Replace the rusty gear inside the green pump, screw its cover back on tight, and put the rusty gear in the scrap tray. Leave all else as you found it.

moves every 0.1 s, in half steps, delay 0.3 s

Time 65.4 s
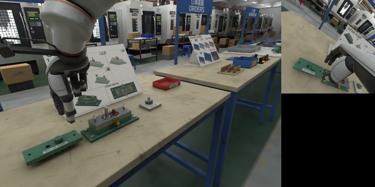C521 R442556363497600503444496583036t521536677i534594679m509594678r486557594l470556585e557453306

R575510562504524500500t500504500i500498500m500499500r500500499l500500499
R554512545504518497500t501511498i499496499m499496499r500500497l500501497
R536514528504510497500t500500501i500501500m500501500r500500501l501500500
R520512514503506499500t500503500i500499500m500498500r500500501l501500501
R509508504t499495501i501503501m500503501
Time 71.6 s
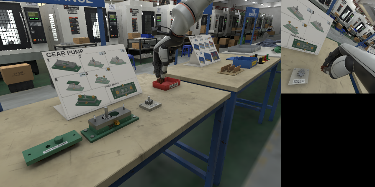C521 R521551444497600507470492595000t522556676i534577677m509575678r485561579l469560572e583448325

R530512611
R511516613
R498518612
R494520599504500502500
R491520584
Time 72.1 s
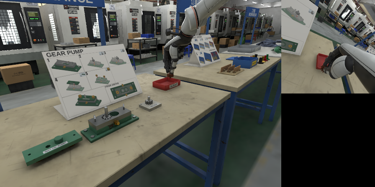C521 R535554473498600507468493595000t522556676i534577677m509575678r485561579l469560572e584459343

R493518558
R494514532
R497506512
R496500503
hold
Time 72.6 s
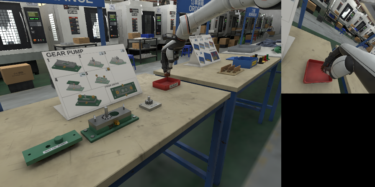C521 R534560496497600506468493595000t522556676i534577677m509575678r485561579l469560572e581481363

hold
hold
hold
hold
hold
